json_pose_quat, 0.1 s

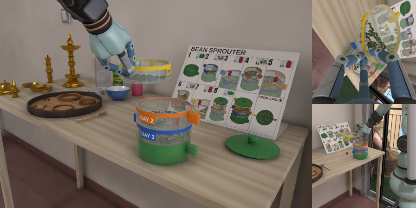R 410 -121 228, 66 -8 -75, 25 -91 33, 7, tips 0 -6 146, 17 10 147, -7 4 146. Base. Camera -176 -416 341, 90 33 -30, 35 -94 2
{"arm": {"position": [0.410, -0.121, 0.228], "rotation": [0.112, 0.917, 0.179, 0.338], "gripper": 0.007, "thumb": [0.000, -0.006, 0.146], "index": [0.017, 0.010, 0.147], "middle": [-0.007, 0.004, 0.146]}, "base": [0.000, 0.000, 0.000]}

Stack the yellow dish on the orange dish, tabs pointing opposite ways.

{"arm": {"position": [0.408, -0.150, 0.229], "rotation": [0.084, 0.894, 0.258, 0.356], "gripper": 0.000, "thumb": [0.000, -0.002, 0.144], "index": [0.010, 0.005, 0.143], "middle": [0.000, 0.000, 0.142]}}
